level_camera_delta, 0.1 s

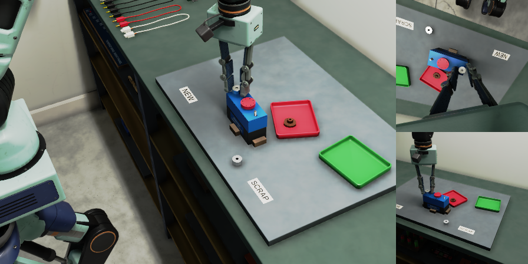R 37 651 871, 0 100 0, -84 0 55, 26. Base. Camera 761, -5 67 74, 100 7 0

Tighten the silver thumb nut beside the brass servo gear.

R500500500500445500500 B500500500
